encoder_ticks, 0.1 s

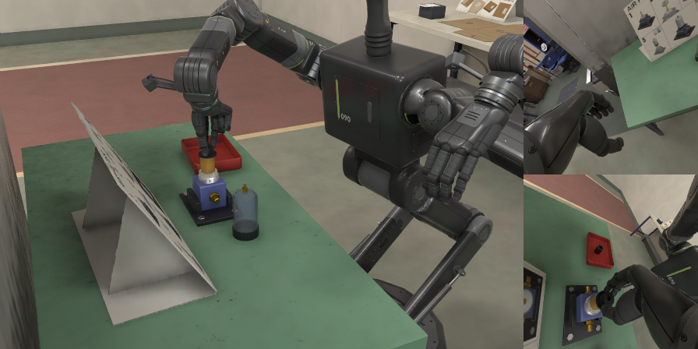R joints 132 -4 -130 59 -40 115 0, 498 -67 157, 0 -1 -100, -70 -71 1, 21, tips 14 27 125, 24 64 126, 6 64 125, -10 43 56, -22 42 51. L joints 18 81 44 116 89 -108 20, 350 458 242, 0 0 -100, -100 0 0, 52, tips 15 -13 124, 21 -80 125, 4 -80 125, -12 -81 122, -28 -83 109. Torso joints 184. Base. Camera 1032 918 652, -51 -73 -45, -82 57 0
3547,2005,572,2715,1590,3360,2043,21,14,27,125,24,64,126,6,64,125,-10,43,56,-22,42,51,2258,2966,2545,3362,3061,824,2273,52,15,-13,124,21,-80,125,4,-80,125,-12,-81,122,-28,-83,109,184,0,0,2048

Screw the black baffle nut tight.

3559,2024,620,2793,1481,3338,1922,24,15,27,124,24,66,126,6,66,125,-10,43,56,-21,42,51,2257,2965,2545,3362,3061,824,2273,52,15,-13,124,21,-80,125,4,-80,125,-12,-80,122,-28,-83,109,184,0,0,2048
